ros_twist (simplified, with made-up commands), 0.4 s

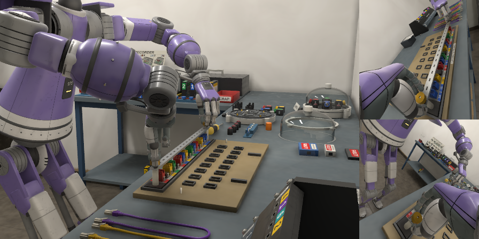R 434 -227 89, -2 6 -100, -40 92 6, 29, tips 14 25 124, 24 69 125, 7 69 125, -10 40 66. L 435 224 87, 4 -4 -100, -68 73 -5, 29, tips 15 -25 124, 24 -69 125, 7 -69 125, -10 -40 66. Base. Camera 797 -1075 384, -33 92 -21, 94 33 0

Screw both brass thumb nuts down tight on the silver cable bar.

right_twist: {linear: {x: 0.001, y: 0.000, z: 0.001}, angular: {x: 0.00, y: -0.01, z: 1.23}}
right_gripper: {position: 0.030}
right_thumb: {thumb_x: 0.000, thumb_y: 0.000, thumb_z: 0.000}
right_index: {index_x: 0.000, index_y: 0.000, index_z: 0.000}
right_middle: {middle_x: 0.000, middle_y: 0.000, middle_z: 0.000}
right_ring: {ring_x: 0.000, ring_y: 0.000, ring_z: 0.000}
left_twist: {linear: {x: -0.001, y: -0.003, z: -0.002}, angular: {x: 0.00, y: 0.02, z: 1.23}}
left_gripper: {position: 0.029}
left_thumb: {thumb_x: 0.000, thumb_y: 0.000, thumb_z: 0.000}
left_index: {index_x: 0.000, index_y: 0.000, index_z: 0.000}
left_middle: {middle_x: 0.000, middle_y: 0.000, middle_z: 0.000}
left_ring: {ring_x: 0.000, ring_y: 0.000, ring_z: 0.000}
cmd_vel: {linear: {x: 0.000, y: 0.000}, angular: {z: 0.000}}
